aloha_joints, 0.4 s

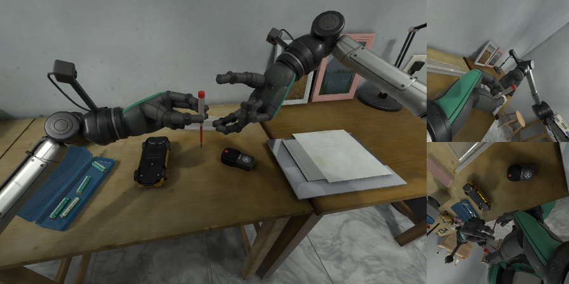R joints 95 46 -63 86 130 -88 114, 533 -61 233, -34 94 0, 0 0 -100, 84, tips 15 -3 125, 24 96 126, 6 96 126, -10 40 66, -21 39 60. L joints 49 34 -28 108 108 -46 37, 519 -17 220, -39 -92 -2, -92 39 -1, 7, tips 15 -36 124, 24 -58 126, 6 -58 125, -10 -42 56, -22 -42 51. Torso joints 121. Base. Head -6 25. Camera 223 -9 417, 74 -9 -67, -10 -99 3
[0.849, 0.589, -0.496, 1.888, 1.890, -0.796, 0.653, 0.08, 0.015, -0.036, 0.124, 0.024, -0.058, 0.126, 0.006, -0.058, 0.125, -0.010, -0.042, 0.056, -0.022, -0.042, 0.051, 1.658, 0.800, -1.103, 1.498, 2.264, -1.532, 1.983, 0.87, 0.015, -0.003, 0.125, 0.024, 0.096, 0.126, 0.006, 0.096, 0.126, -0.010, 0.040, 0.066, -0.021, 0.039, 0.060, 0.121, 0.000, 0.000, 0.000, -0.100, 0.429]

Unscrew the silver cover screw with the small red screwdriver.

[0.847, 0.590, -0.494, 1.888, 1.891, -0.797, 0.652, 0.00, 0.017, -0.045, 0.121, 0.023, -0.053, 0.124, 0.006, -0.053, 0.124, -0.010, -0.043, 0.056, -0.021, -0.042, 0.051, 1.660, 0.823, -1.080, 1.374, 2.271, -1.646, 1.889, 0.87, 0.015, -0.003, 0.125, 0.024, 0.096, 0.126, 0.006, 0.096, 0.126, -0.010, 0.040, 0.066, -0.021, 0.039, 0.060, 0.121, 0.000, 0.000, 0.000, -0.100, 0.431]
